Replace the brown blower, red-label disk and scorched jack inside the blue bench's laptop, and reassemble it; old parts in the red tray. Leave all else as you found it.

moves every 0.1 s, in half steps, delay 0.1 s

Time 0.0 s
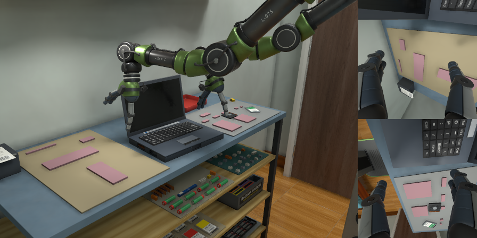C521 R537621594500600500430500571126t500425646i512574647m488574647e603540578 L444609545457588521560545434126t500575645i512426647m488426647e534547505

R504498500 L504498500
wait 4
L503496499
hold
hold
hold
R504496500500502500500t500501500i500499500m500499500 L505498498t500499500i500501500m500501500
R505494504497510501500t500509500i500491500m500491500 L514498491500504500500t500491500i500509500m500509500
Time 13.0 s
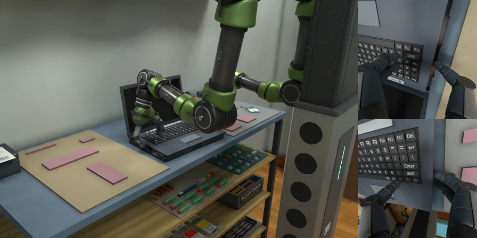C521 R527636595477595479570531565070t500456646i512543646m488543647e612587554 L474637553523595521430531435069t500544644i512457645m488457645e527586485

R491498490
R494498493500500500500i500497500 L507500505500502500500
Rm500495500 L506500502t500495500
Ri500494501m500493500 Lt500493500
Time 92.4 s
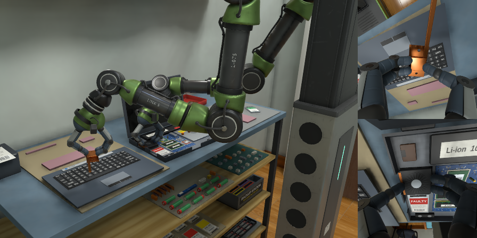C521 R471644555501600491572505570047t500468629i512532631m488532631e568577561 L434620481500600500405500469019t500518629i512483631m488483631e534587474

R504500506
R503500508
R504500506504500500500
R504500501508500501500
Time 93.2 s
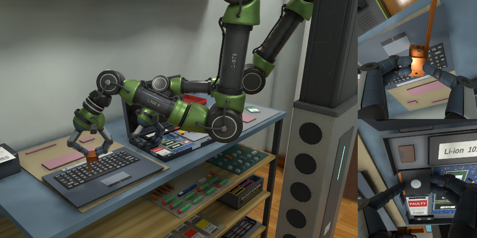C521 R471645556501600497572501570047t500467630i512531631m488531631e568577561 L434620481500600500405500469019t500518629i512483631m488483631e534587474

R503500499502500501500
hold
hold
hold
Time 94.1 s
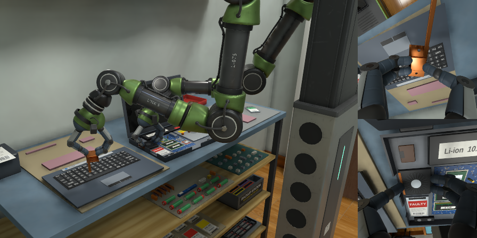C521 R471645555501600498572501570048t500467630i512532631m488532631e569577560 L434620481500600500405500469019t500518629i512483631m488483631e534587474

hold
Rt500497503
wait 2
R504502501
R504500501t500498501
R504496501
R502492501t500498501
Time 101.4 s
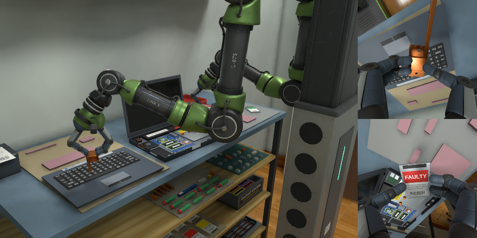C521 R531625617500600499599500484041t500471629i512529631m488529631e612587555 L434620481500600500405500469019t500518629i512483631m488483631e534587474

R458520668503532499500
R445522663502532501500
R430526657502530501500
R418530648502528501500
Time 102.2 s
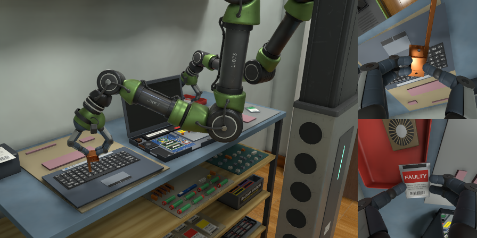C521 R510634667500600499587499452041t500471629i512529631m488529631e582576590 L435619481500600500405500469019t500518629i512483631m488483631e534587474

R459510544
R475504527502504501500
R489500513502502501500
hold
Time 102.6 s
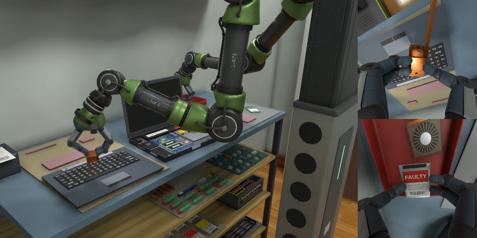C521 R503637675500600499585500447041t500471629i512529631m488529631e574568600 L435619481500600500405500469019t500518629i512483631m488483631e534587474

hold
hold
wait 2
R503514499
R503528499
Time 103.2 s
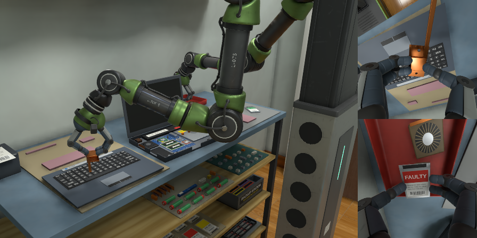C521 R503637676500600500585500447041t500471629i512529631m488529631e573567601 L435619481500600500405500469019t500518629i512483631m488483631e534587474

R503536497
R503534499
R503526499 Li500504499m500507496
R501518498
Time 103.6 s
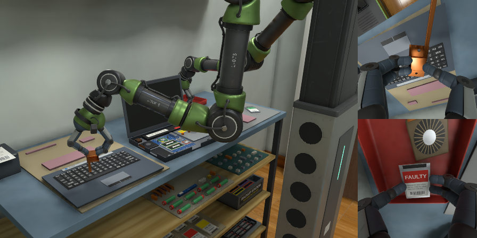C521 R503643676500600500585500447041t500471629i512529631m488529631e572566602 L435619481500600500405500469019t500518629i512483631m488483631e534587474

R501510498
R503506499
R503502499
R503500499
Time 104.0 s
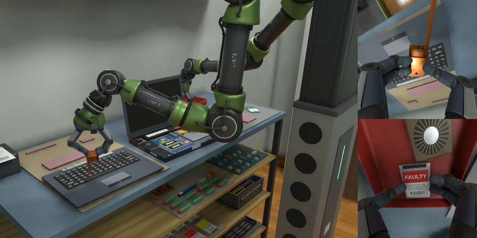C521 R503645676500600500585500447041t500471629i512529631m488529631e572565602 L435619481500600500405500469019t500518629i512483631m488483631e534587474

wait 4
R501498496
hold
hold
hold
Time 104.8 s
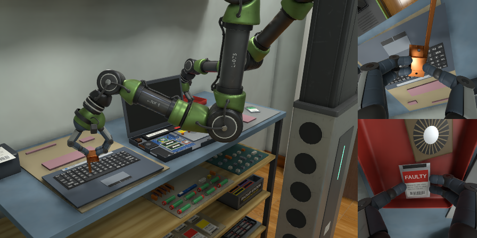C521 R503645675500600500585500447041t500471629i512529631m488529631e572566602 L435619481500600500405500469019t500518629i512483631m488483631e534587474

Rt500507497i500495498m500494498
Rt500502499i500498499m500498499
Rt500499500i500501500m500501500
Rt500498500i500502500m500502500
Rt500496501i500504501m500504501
Rt500495503i500505503m500505503
Rt500496503i500504503m500504503
hold
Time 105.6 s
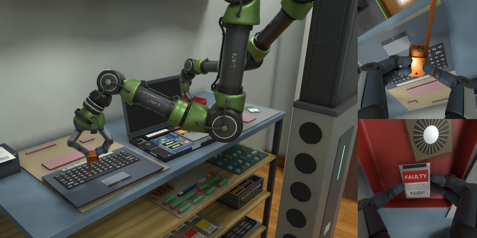C521 R503645675500600500585500447050t500466631i512534633m488534633e572566602 L435619481500600500405500469019t500518629i512483631m488483631e534587474

hold
R503496499
R503492499
R503488499t500500501
R503484499
R503478499
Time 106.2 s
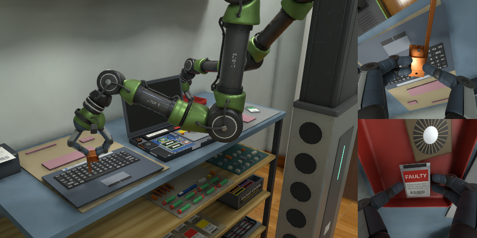C521 R503644675500600500585500447053t500465632i512535634m488535634e572566602 L435619481500600500405500469019t500518629i512483631m488483631e534587474

R503470499
R501460498
R505452498500498500500i500499500m500499500
R528450494500488500500t500503499i500497499m500497499
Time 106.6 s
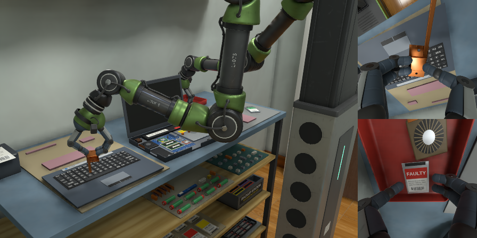C521 R503640675500600500585500447053t500465633i512535634m488535634e573567601 L435619481500600500405500469019t500518629i512483631m488483631e534587474

R561452492500476500500t500500499i500499500m500499500
R603458489498466499500t500500499i500499499m500499499
R635464489498460499500i500500499m500500499
R656474490498460499500
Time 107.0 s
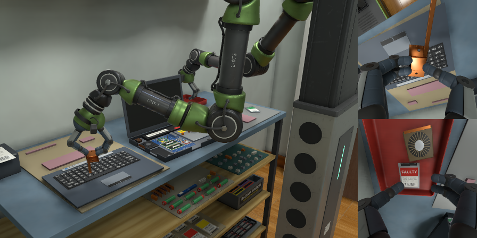C521 R511632674500600500590500456051t500466632i512533633m488533633e579572597 L434620481500600500405500469019t500518629i512483631m488483631e534587474

R666482494500462500500
R667492495500464500500
R667498496500466500500
R667504496498466499500
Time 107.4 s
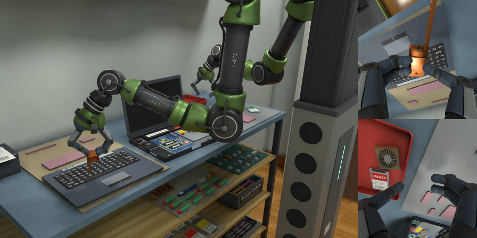C521 R537629673500600501597500477051t500466632i512533633m488533633e593579591 L435619481500600500405500469019t500518629i512483631m488483631e534587474

R666510494498466499500
R666514492499466497500
R665518489499466497500
R660522485499464497500
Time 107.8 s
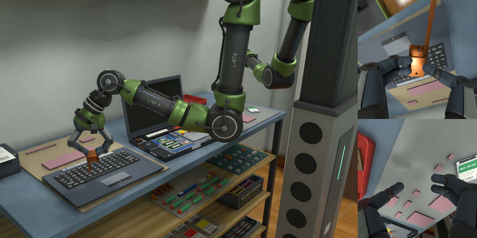C521 R565630672499600500600501497051t500466632i512533633m488533633e603581587 L435619481500600500405500469019t500518629i512483631m488483631e534587474

R651526482498464499500
R624528480498466499500
R592526480500472500500
R553516486500482500500
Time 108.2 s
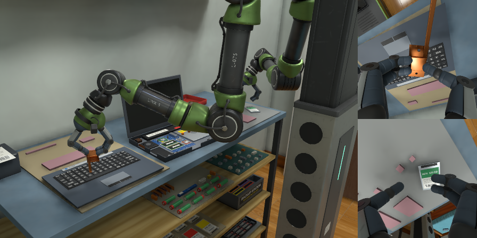C521 R590634669499600500598501518051t500466632i512533633m488533633e610582586 L435619481500600500405500469019t500518629i512483631m488483631e534587474

hold
hold
hold
hold
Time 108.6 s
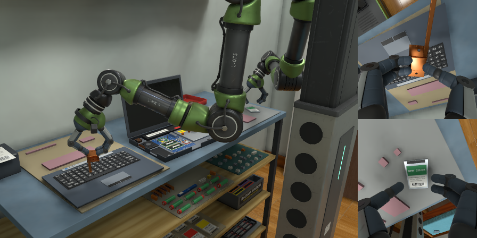C521 R597636668499600500597501526051t500466632i512533633m488533633e611582586 L435619481500600500405500469019t500518629i512483631m488483631e534587474

hold
R503512499501500498500
R503526499
R501534496
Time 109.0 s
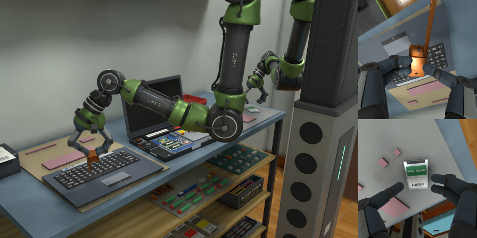C521 R597637668500600500597500526051t500466632i512533633m488533633e611582586 L435619481500600500405500469019t500518629i512483631m488483631e534587474

R501532496
R501526498
R501522498
R501516498
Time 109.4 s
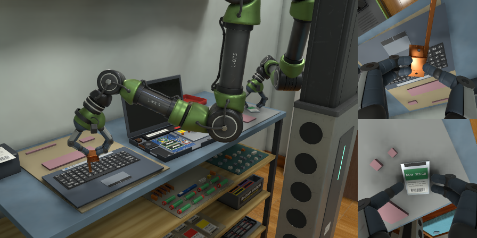C521 R597643668500600500597500526051t500466632i512533633m488533633e611582586 L435619481500600500405500469019t500518629i512483631m488483631e534587474

R501512498
R501508498
R501506498t500504498i500496498m500496498
Rt500505498i500495498m500495498
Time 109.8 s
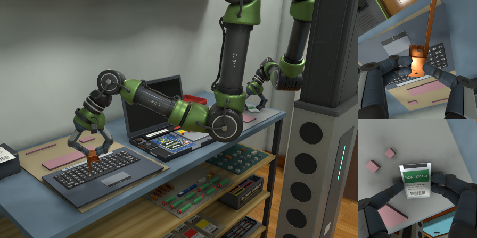C521 R597645668500600500597500526051t500466632i512533632m488533632e611582586 L435619481500600500405500469019t500518629i512483631m488483631e534587474

Rt500499500i500500499m500500499 Li500505498
Rt500502499i500499500m500499500
Rt500503499
Rt500504499i500498500m500498500
Rt500503499i500497499m500497499
R503498499
Rt500503498i500496498m500496498
R503496499t500504498i500496499m500496499
R501496498
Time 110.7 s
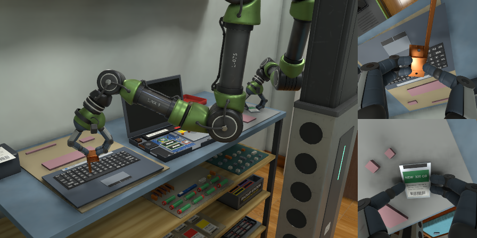C521 R597645668500600500597500526044t500469629i512530630m488530630e611582586 L435619481500600500405500469019t500518629i512483631m488483631e534587474

R501494498t500503499i500497499m500497499
R501492498t500504499i500496499m500496499
R501488498t500505499
R501488498
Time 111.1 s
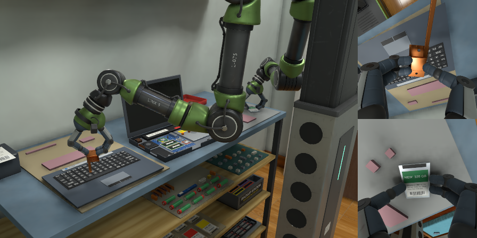C521 R597644668500600500597500526042t500470628i512529630m488529630e611582586 L435619482500600500405500469019t500518629i512483631m488483631e534587474

R501484498t500506498i500495499m500495499
R501482498t500507498
R501476498t500508497i500494498m500494498
R501472498
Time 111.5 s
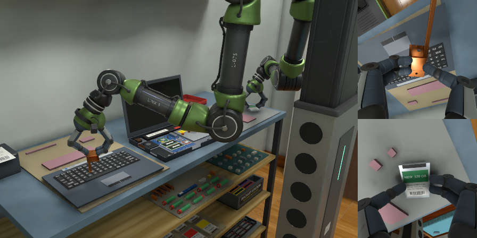C521 R597642668500600500597500526042t500471629i512529631m488529630e611582586 L435619481500600500405500469019t500518629i512483631m488483631e534587474

R501462498
R501454498
R501452498
R501458498
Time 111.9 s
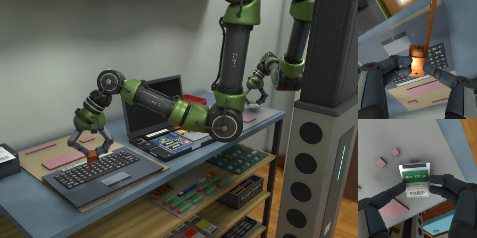C521 R597637668500600500597500526042t500471629i512529631m488529630e611582585 L435619481500600500405500469019t500518629i512483631m488483631e534587474

R501474498
hold
hold
hold
